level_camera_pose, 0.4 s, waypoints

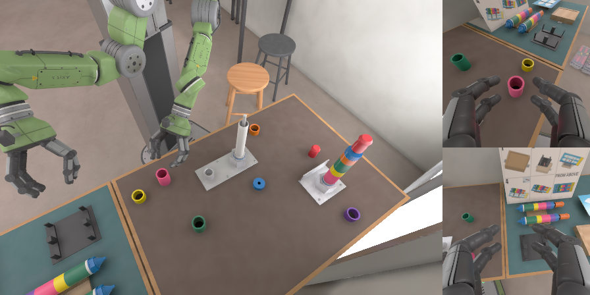R -374 486 225, 30 74 -60, -89 0 -45, 53, tips 18 -35 146, 18 35 146, -18 35 146, -18 -35 147. L -174 653 388, -33 63 -70, -90 0 43, 53, tips 18 35 147, 18 -35 147, -18 -35 147, -18 35 147. Camera 747, 1 83 55, 100 -1 0
R407622306530574440411500455053t500500500i500500500m500500500r500500500 L456663347467563430410500543053t500500500i500500500m500500500r500500500

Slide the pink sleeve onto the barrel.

R407622306530574440411500455054i500501500m500501500 L452672337467563430410500543053
